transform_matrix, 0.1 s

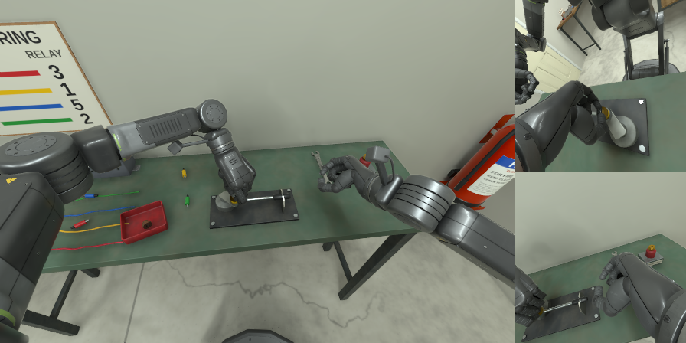R 456 -136 1001, 26 72 -64, 94 -34 0, 5, tips 17 33 106, 18 62 108, 7 44 74, -10 41 66, -21 39 59. L 448 72 924, 0 -1 -100, 76 65 -1, 2, tips 18 -34 106, 18 -57 108, 6 -45 63, -10 -43 56, -22 -42 51. Head 2 45. Camera 87 2 1406, 69 2 -72, 3 -100 0
right matrix: 0.219 0.940 0.263 0.456 0.606 -0.342 0.718 -0.136 0.764 0.002 -0.645 1.001; gripper: 0.005; thumb: 0.017 0.033 0.106; index: 0.018 0.062 0.108; middle: 0.007 0.044 0.074; ring: -0.010 0.041 0.066; little: -0.021 0.039 0.059
left matrix: -0.649 0.761 -0.003 0.448 0.761 0.649 -0.015 0.072 -0.009 -0.012 -1.000 0.924; gripper: 0.002; thumb: 0.018 -0.034 0.106; index: 0.018 -0.057 0.108; middle: 0.006 -0.045 0.063; ring: -0.010 -0.043 0.056; little: -0.022 -0.042 0.051
head: 0.031 0.779

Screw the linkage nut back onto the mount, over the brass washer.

right matrix: 0.219 0.940 0.263 0.455 0.606 -0.342 0.719 -0.136 0.765 0.002 -0.644 1.001; index: 0.018 0.061 0.107; middle: 0.006 0.044 0.075
left matrix: -0.241 0.970 -0.009 0.446 0.971 0.241 -0.003 0.070 -0.001 -0.009 -1.000 0.924; gripper: 0.000; thumb: 0.019 -0.043 0.102; index: 0.020 -0.049 0.104; ring: -0.011 -0.043 0.056; little: -0.022 -0.042 0.050
head: 0.030 0.778
